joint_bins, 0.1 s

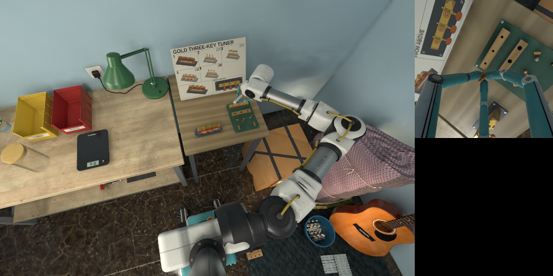R joints 92 65 -100 106 82 -63 -138, 634 -342 116, 29 14 -94, -95 0 -30, 6, tips 0 -10 199, 8 5 199, -8 5 199. Torso joints 432. Base. Camera 41 -24 1054, 40 -10 -91, -24 -97 0

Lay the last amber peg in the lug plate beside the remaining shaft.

118 141 126 144 92 145 146 0 128 128 128 128 128 128 128 128 128 128 128 128 128
